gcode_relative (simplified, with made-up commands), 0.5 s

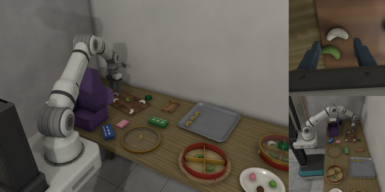R 705 213 58, 1 1 -100, -25 -97 -1, 57. Base. Camera -420 -696 835, 74 45 -51, 50 -87 -4

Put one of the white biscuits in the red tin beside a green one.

G91 G1 X2.9 Y-1.5 Z-28.1 A-0.1 B0.1 C1.4 S57.5
